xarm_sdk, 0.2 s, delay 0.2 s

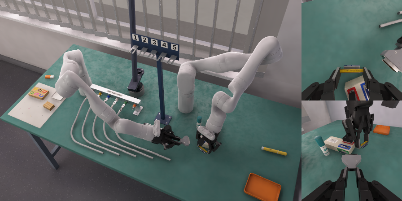R 352 334 882, -26 80 -54, 96 28 -3, 19. L 353 482 875, 21 -18 -96, -48 -87 5, 53. Camera 1120 500 2147, -61 -22 -76, -26 96 -7
right.set_servo_cartesian([352.3, 333.8, 882.4, -176.7, -57.3, 103.7])
right.set_gripper_position(186)
left.set_servo_cartesian([353.2, 482.3, 875.0, 176.8, -15.7, -28.0])
left.set_gripper_position(525)

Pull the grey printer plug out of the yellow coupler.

right.set_servo_cartesian([330.5, 328.3, 874.8, -177.3, -57.4, 98.6])
right.set_gripper_position(0)
left.set_servo_cartesian([356.9, 486.4, 871.9, 177.4, -15.4, -21.9])
left.set_gripper_position(428)
